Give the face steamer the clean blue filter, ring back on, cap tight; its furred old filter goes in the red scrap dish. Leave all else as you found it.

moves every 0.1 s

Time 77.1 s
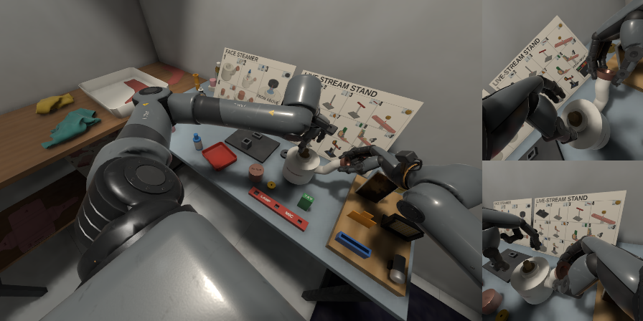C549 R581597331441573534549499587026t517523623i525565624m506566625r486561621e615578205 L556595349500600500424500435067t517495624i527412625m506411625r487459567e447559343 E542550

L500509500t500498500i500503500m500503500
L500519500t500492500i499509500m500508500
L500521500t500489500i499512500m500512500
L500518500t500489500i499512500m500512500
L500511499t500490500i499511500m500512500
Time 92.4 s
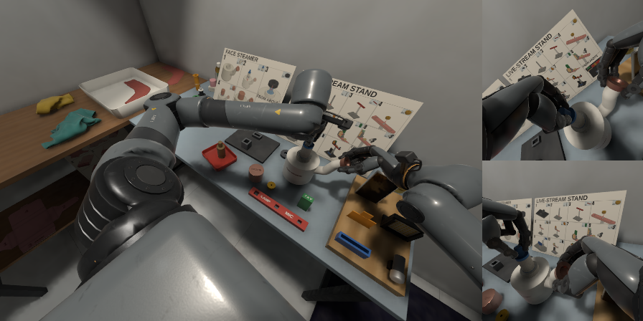C549 R581597331441573534549500587026t517523623i525565624m506566624r486561621e615578205 L556591349500600500436500423010t517469624i524442624m506443625r486457557e452563344 E542550

L500514500
L499519499501500500500
L500519499
L500519499
L500518499
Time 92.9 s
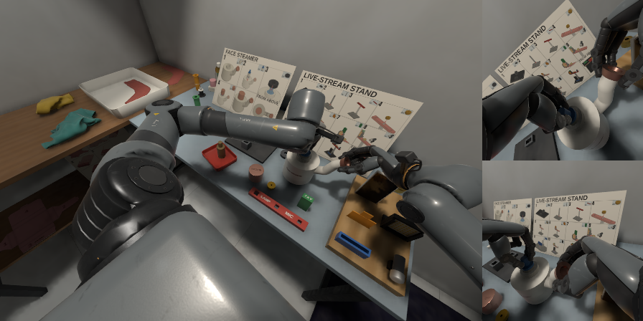C549 R581597331441573534549500587026t517523623i525565624m506566624r486561621e615578205 L556600349500600501436500423010t517469624i524442624m506443625r486457557e451567343 E542550

L500514499
L500509499
hold
L499501500
hold
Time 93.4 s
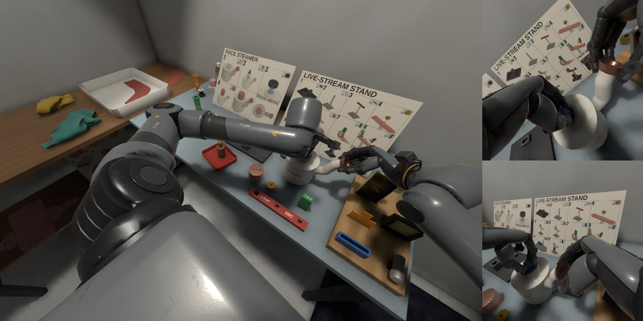C549 R581597331441573534549500587026t517523623i525565624m506566624r486561621e615578205 L556605349500600501436501423010t517469624i524442624m506444625r486457557e450569342 E542550

hold
Lt500491498i500504499m500504498
Lt500497500i500501500m500501500
Lt500501500i500499500m500499500
Lt500501500i500499500m500499500
Lt500502500i500498500m500498500
Lt500502500i500497500m500497500
Lt500506500i501493500m500492500r500501502
Lt500511500i501488500m500486500r500501505
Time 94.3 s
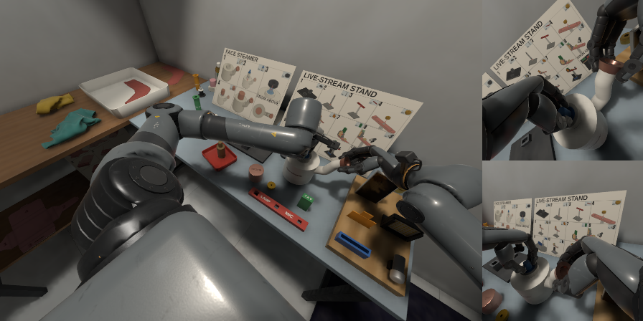C549 R581597331441573534549500587026t517523623i525565624m506566624r486561621e615578205 L556605349500600501436500423016t517472624i525439625m506440625r486457557e450569342 E542550

Lt500518499i501485500m500483500r500501505
Lt500519499i502483500m500482500r500501505
Ri499486496m499496499 Lt500517500i502482500m500482500r500501505
Lt500514500i502484500m500484500r500501505
Lt500507500
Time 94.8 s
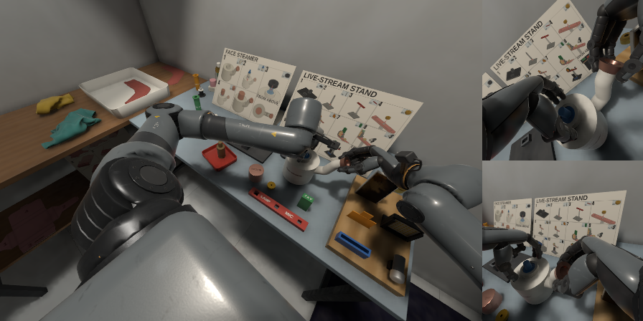C549 R581597331441573534549500587026t517523623i525565625m506566625r486561621e615578205 L556605349500600501436500423064t517495624i527415625m506415625r487459564e450569342 E542550

hold
L500497500i500498500
L500488499
L499479501500501500500
L497474512500503500500
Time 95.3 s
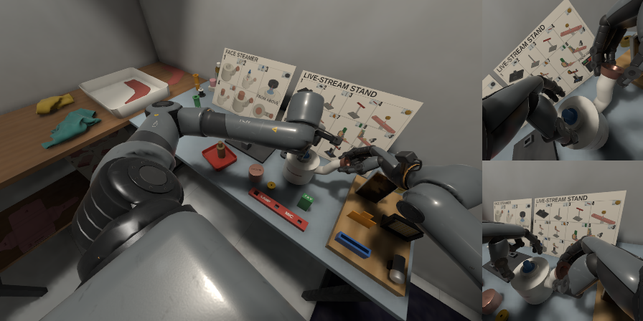C549 R581597331441573534549499587026t517523623i525565625m506566625r486561621e615578205 L556602349500600501436501423076t516500623i528407625m506407625r487460567e450567343 E542550

L495474524500506500500e490481502
L492484536500508500500e486481500
L490497542500508500500
L491513541500508500500
L493525535500509500500
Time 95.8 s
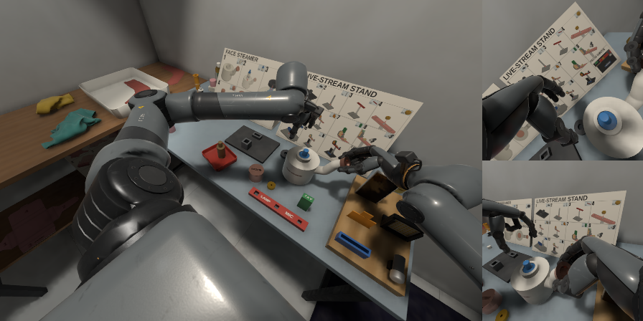C549 R581597331441573534549499587026t517523623i525565625m506566625r486561621e615578205 L552596368500600500426500433076t516500623i528407625m506407625r487460567e444561342 E542550

L495536524500509500500
L497544513500508499500
L498547505501508499500
L499544502501508500500
L500536500500506500500
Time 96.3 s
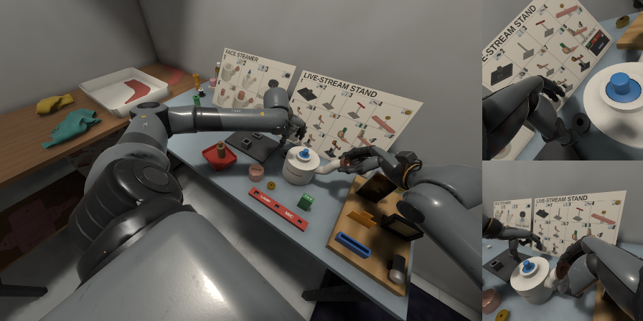C549 R581597331441573534549499587026t517523623i525565625m506566625r486561621e615578205 L550618375500600500416500446076t516500623i528407625m506407625r487460567e442568340 E542550

L500526500500504500500
L500513499
L499504499500501500500
hold
L500499500
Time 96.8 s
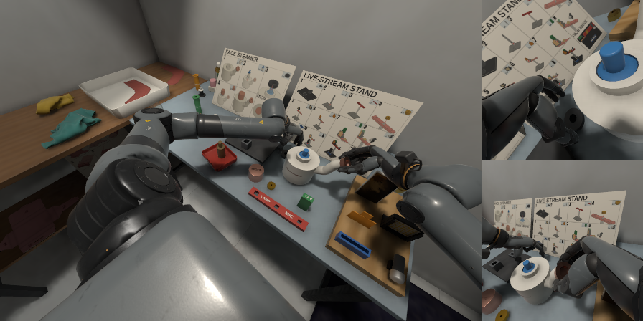C549 R581597331441573534549499587026t517523623i525565625m506566625r486561621e615578205 L550626375500600500413500450076t516500623i528407625m506407625r487460567e442571339 E542550

L500500500t500496500i500502500m500502500
L499509500t500494500i500505500m500504500
L498518500t500494500m500505500
L499521500501499499500t500496500i500505500m500505500
L500519500t500496500i500501500m500501499
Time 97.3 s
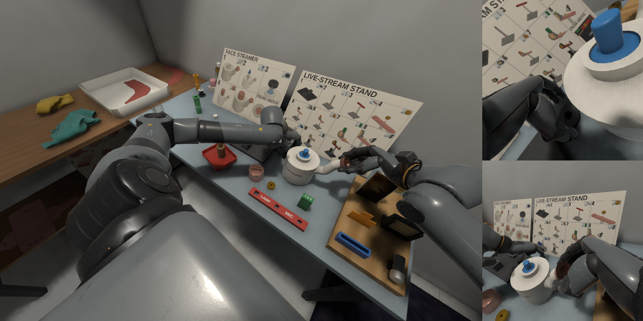C549 R581597331441573534549499587026t517523623i525565625m506566625r486561621e615578205 L550633375501600501414501449064t517494623i527413625m506413625r487460567e443574338 E542550

L499512500500500500500t500492500i500503500m500503499r500500498
Lt500498500i500501500m500501500r500501500
Lt500501500r500500501
Lr500500501
Lt500497500i500503500m500503500
Lt500495500i500505500m500505500
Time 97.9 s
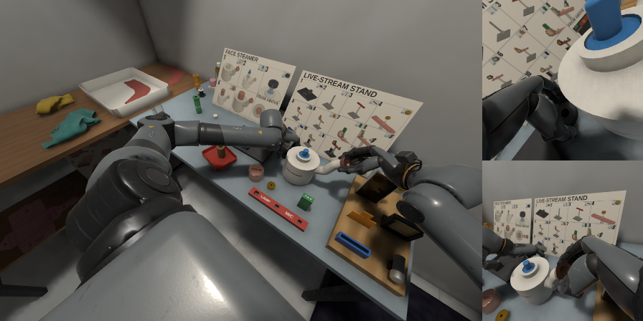C549 R581597331441573534549499587026t517523623i525565625m506566625r486561621e615578205 L550635376500600500414501449060t517491623i527414625m506414625r487460567e443576338 E542550

Lm500505500
Lt500496500i500505500m500505500
Lt500496500i500505500m500505500
Lt500496500i500505500m500505500
Lt500496500i500505500m500505500
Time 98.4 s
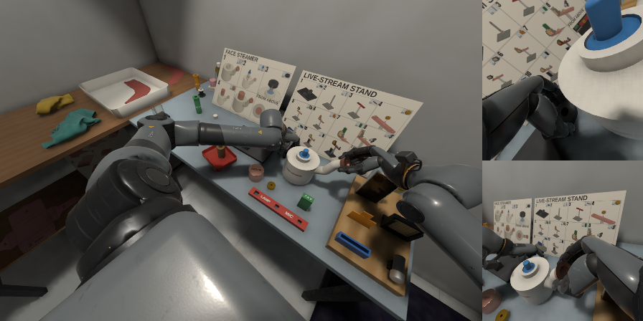C549 R581597331441573534549499587026t517523623i525565625m506566625r486561621e615578205 L550635376500600500414501449045t517484623i526422625m506422625r487460567e443576338 E542550

Lt500496500i500505500m500505500
Lt500501500i500500499m500505500
Lt500498500i500501500m500501500
Lt501492499i500503500m500502499r500500498
Lt501486498i500506499m500504498r500500497
L500498499t501486498i499507499m500506498
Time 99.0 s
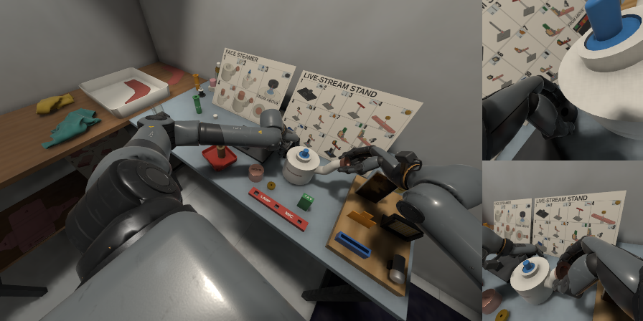C549 R581597331441573534549499587026t517523623i525565625m506566625r486561621e615578205 L550635376500600500414501449042t517483623i526424625m506426625r487460566e443575338 E542550

L500488499t501486498i499508499m500507498r500500497
L500475500500499500500r500500497
L500463500500498500500e497481505
L499456500500497500500r500500497e497477506
L499450499500496500500
